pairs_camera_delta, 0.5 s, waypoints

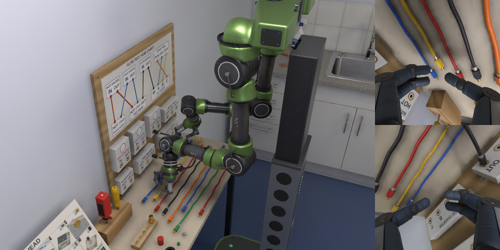R -22 66 1982, -40 69 60, -88 -9 -47, 25, tips 0 -22 129, 12 20 130, -12 20 130. L -124 292 1744, -36 72 60, 47 69 -54, 24, tips 0 21 130, 12 -20 130, -12 -20 130. Base. Camera 2106, -1 -84 -54

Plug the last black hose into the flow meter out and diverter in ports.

R: position x=+89 y=+60 z=+46 rotation rx=-0.8 ry=+32.4 rz=+16.3 grip=-1 thumb thumb_x=+0 thumb_y=+0 thumb_z=+0 index index_x=+0 index_y=+1 index_z=+0 middle middle_x=+0 middle_y=+0 middle_z=+0 | L: position x=+21 y=+56 z=-40 rotation rx=-0.9 ry=-24.1 rz=-16.3 grip=+1 thumb thumb_x=+0 thumb_y=+0 thumb_z=+0 index index_x=+0 index_y=+0 index_z=+0 middle middle_x=+0 middle_y=+0 middle_z=+0 | base forward=+0 left=+0 turn_left=+0.0
